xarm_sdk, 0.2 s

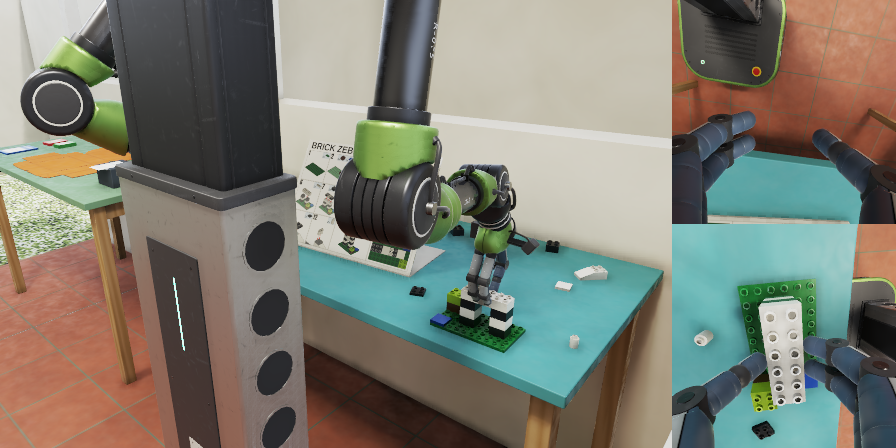R 368 -181 87, -6 0 -100, -100 -3 6, 31, tips 0 -23 144, 12 25 146, -12 25 147. L 131 270 137, -1 0 -100, -8 100 0, 50, tips 0 34 145, 12 -33 146, -12 -33 146. Base. Camera -503 -606 581, 68 64 -35, 68 -73 -2
right.set_servo_cartesian([368.1, -181.1, 87.1, 176.8, 0.1, -88.3])
right.set_gripper_position(206)
right.move_thumb(0.0, -23.1, 143.9)
right.move_index(11.5, 24.6, 146.5)
right.move_middle(-11.5, 24.5, 146.6)
left.set_servo_cartesian([130.6, 270.2, 137.4, 179.9, -0.3, -175.6])
left.set_gripper_position(334)
left.move_thumb(0.0, 33.9, 145.3)
left.move_index(11.5, -32.7, 146.4)
left.move_middle(-11.5, -32.7, 146.4)
base.move(0.0, 0.0, 0.0)

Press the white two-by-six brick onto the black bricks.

right.set_servo_cartesian([368.2, -180.9, 106.0, 176.8, 0.1, -88.3])
right.set_gripper_position(297)
right.move_thumb(0.0, -33.1, 144.9)
right.move_index(11.5, 32.6, 146.4)
right.move_middle(-11.5, 33.5, 146.6)
left.set_servo_cartesian([130.7, 270.1, 137.3, 179.9, -0.3, -175.6])
left.set_gripper_position(335)
left.move_thumb(0.0, 34.2, 145.4)
left.move_index(11.5, -32.6, 146.5)
left.move_middle(-11.5, -32.6, 146.5)
base.move(-0.1, 0.0, 0.0)
